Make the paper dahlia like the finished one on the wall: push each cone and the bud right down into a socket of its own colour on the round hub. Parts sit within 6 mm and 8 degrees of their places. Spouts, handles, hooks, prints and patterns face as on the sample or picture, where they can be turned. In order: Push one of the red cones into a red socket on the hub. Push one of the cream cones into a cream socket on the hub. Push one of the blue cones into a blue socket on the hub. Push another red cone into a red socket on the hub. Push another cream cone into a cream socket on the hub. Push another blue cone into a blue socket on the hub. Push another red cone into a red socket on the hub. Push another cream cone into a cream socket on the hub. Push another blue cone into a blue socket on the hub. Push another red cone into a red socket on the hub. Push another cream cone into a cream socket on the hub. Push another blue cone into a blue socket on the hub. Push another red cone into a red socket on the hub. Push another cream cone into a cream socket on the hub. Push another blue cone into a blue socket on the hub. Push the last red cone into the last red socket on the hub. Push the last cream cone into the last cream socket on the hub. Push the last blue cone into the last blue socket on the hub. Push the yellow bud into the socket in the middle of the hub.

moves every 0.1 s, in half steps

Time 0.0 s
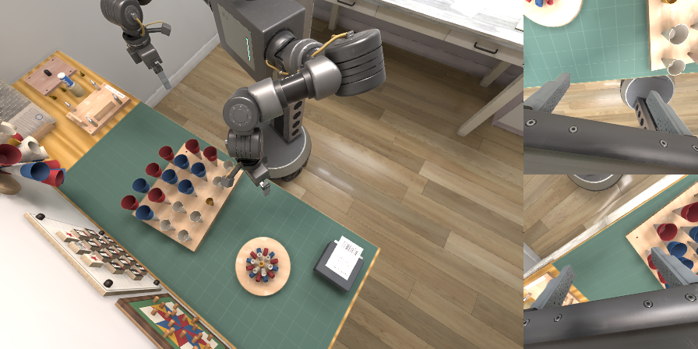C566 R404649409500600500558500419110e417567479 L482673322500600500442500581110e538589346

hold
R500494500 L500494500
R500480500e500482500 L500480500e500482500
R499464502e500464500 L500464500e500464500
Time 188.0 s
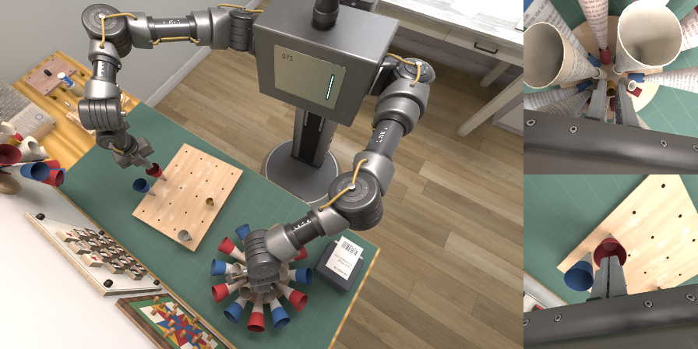C566 R385691346500600500585499553001e389604404 L483713256490600499496501600014e540626289

R499526502 L500488500500484500500
R499536502497500501500 L500490500500476500500
R502542501 L499494502500468500500
R502540501 L497496501500466500500
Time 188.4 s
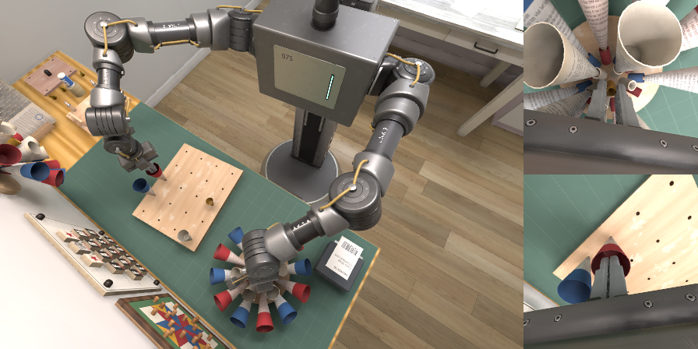C566 R385699346500600500585500553001e388608404 L482712256491600497476501597014e540627288

R502532501 L497496501500470500500
R500522500500500500511 L499498502500476500500
R499512502 L499504502500484500500
L501508503
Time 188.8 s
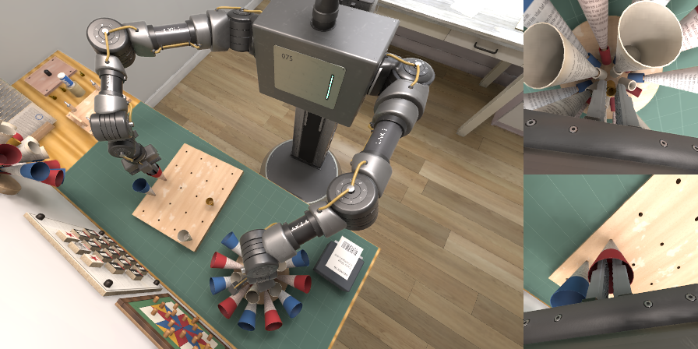C566 R384704345500600500585500553009e388612403 L482713256491600496461500592014e539629289

L502506501
R502500501
hold
R500498500 L502504501500498500500
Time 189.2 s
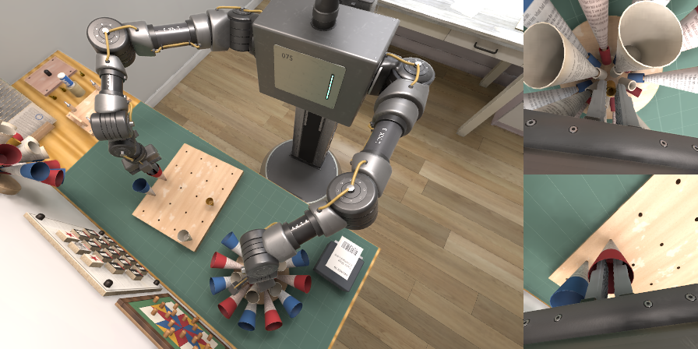C566 R385704346500600499585500553009e388612403 L482713256491600496461500592014e539629289

R500486500
R503470499 L502504501500500500500
R509448495500496500500
R519432491498492499500e511456505
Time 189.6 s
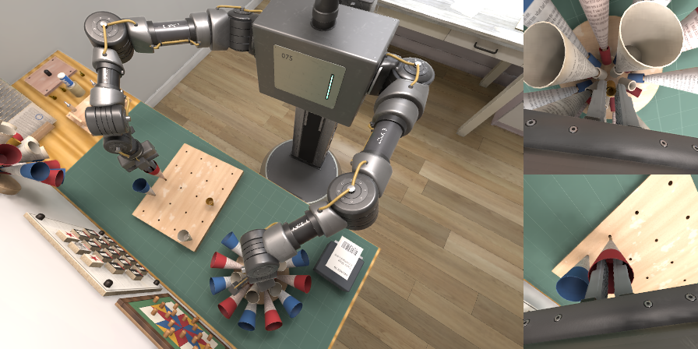C566 R386695345500600499584500555009e388608403 L482713256491600496460500592014e540629289

R544430480492478499500
R564440469486462498500
R567456470484452497500
R561470476481446498500
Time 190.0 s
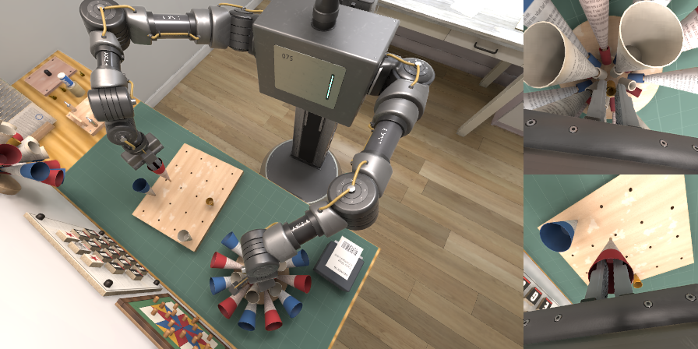C566 R399684339503599489564507577009e390601406 L482713256491599496460500592014e539629289

R557482479478444501500
R554486482477444503500e494494524
R554490482476444505500
R553492479477444507500
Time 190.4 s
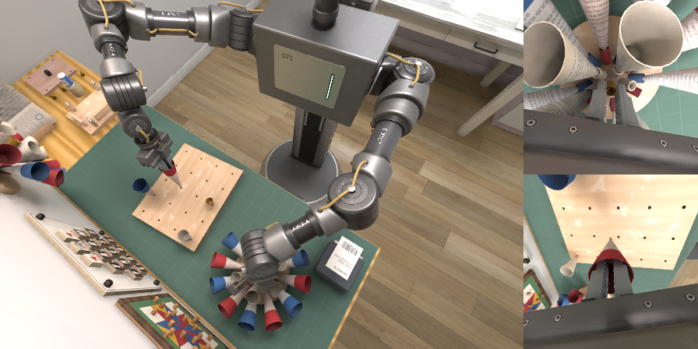C566 R411681335508596474525523594009e389600410 L482713256491599496460500592014e540629289

R553496479476444511500
R553498479476446511500
R554502480475448513500
R553504477472448514500e497510501
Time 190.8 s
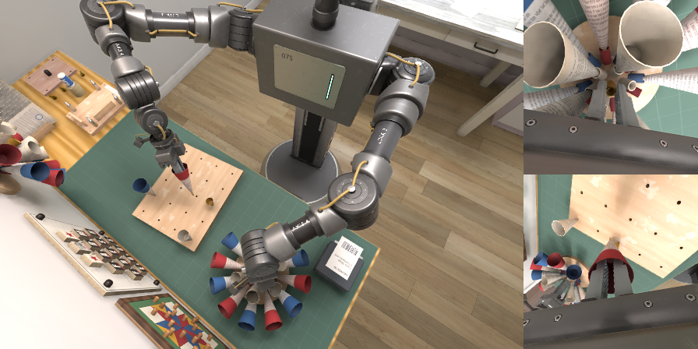C566 R422681331512591460484541590009e387602412 L482713256491599496460500592014e540629289

R553506477472448518500
R552508477472450520500
R552510477472452520500
R552512477471452522500
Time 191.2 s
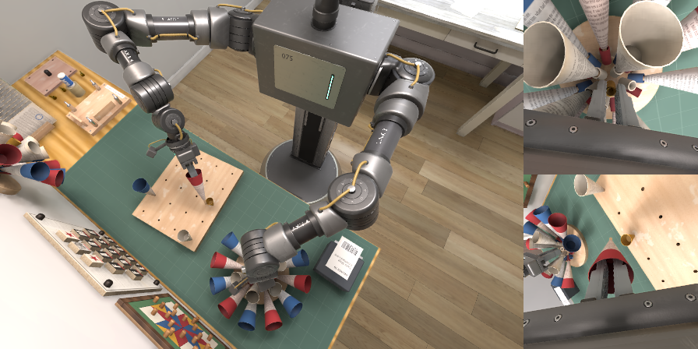C566 R434683326516583447446552566009e387605410 L482713256491599496460500592014e540629289

R552514475472454525500
R551516474471454527500
R551518472470456528500e501532472
R551520472469458530500e502538470
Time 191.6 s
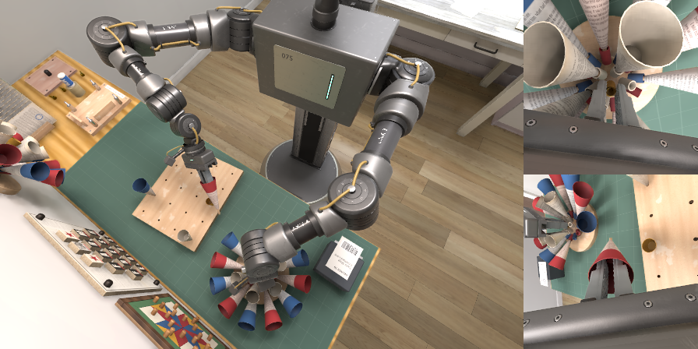C566 R445686320519574435418548531009e387612404 L482713256491599496460500592014e540629289

R550522470468458534500e502546470
R550524470468460534500e505554467
R551528468467462536500e506566466
R554530462467464536500e510572463
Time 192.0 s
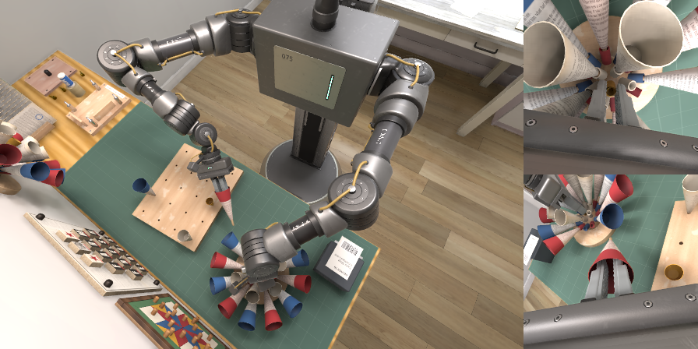C566 R456692312522562425404527494009e388623396 L482713256491599496460500592014e540629289

R560534452468468534500e520578454
R564540443471474531500
R559540434481482522500
R546538435491490511500
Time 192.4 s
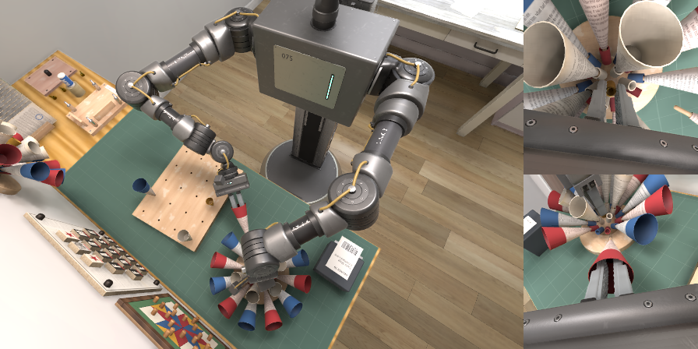C566 R469700300524554419403505475009e395639384 L482713256491599495460501592014e540629289

R529528449
R513520466
R503510484
hold
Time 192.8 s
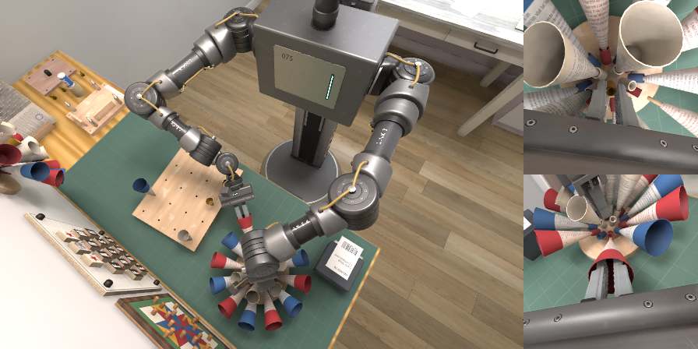C566 R472704293524553419404504474009e400644378 L482713256491599496460500592014e540629289

hold
R503502497
R506504492499500502500
R507506488
R506508485
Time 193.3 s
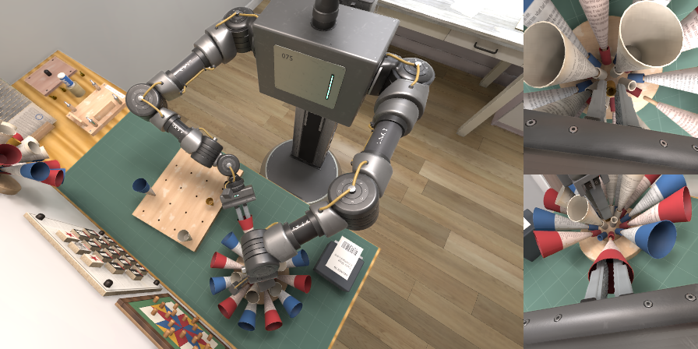C566 R473705292524553419404503474009e401645377 L482713256491599496460500592014e540629289

R505510485
R505510485
R505510483
R506510481
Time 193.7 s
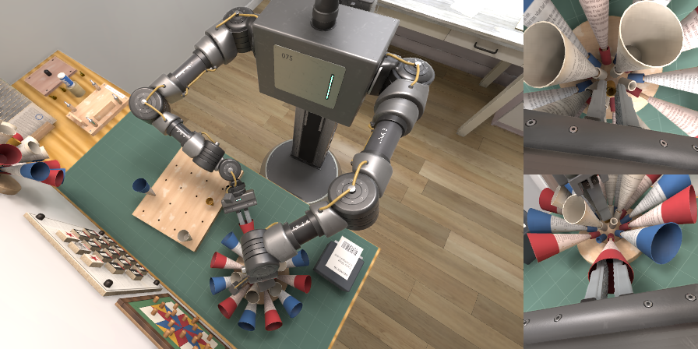C566 R474707289524553419403503474009e403646375 L482713256491599496460500592014e540629289

R505510483e513496484
R506508485500500500500e510496487
R506506487e508502491
R504506486e508504492
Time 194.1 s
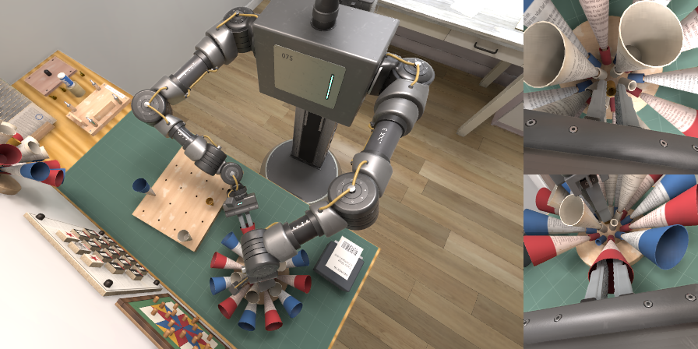C566 R474708286523553418403503474009e405646372 L482713256491599495460501592014e540629289

R504508480e511506490
R506510476e514510489
R508512471
R509514469
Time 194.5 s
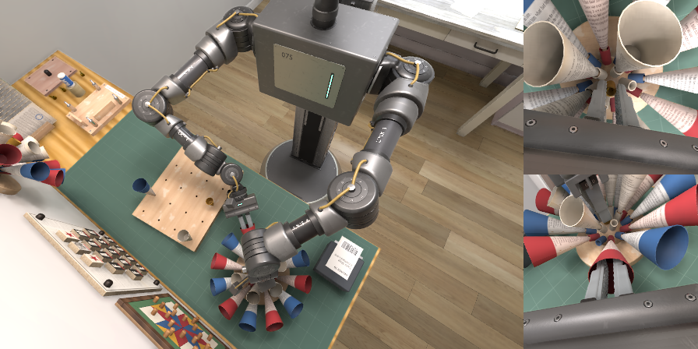C566 R475708285524553419403503474009e406646372 L482713256491599494460502592014e540629289

R507516468
R507518468
hold
hold
